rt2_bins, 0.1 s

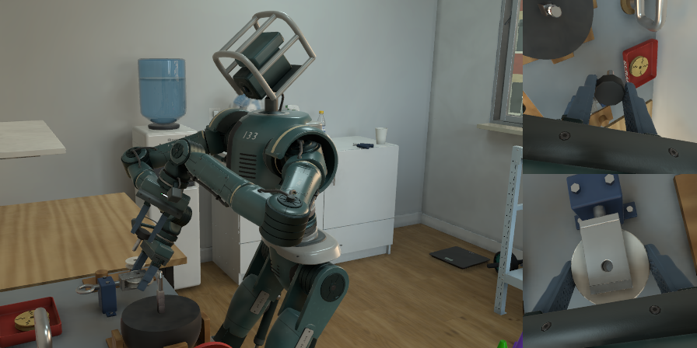R 417 -26 67, 57 1 -82, 2 -100 0, 79. L 440 170 267, 48 -16 -87, 78 -37 50, 32. Base. Camera 707 1333 679, -43 -88 -23, -90 44 1

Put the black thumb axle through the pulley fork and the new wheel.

0 128 128 128 128 128 128 37 128 128 128 128 128 128 207 128 128 128
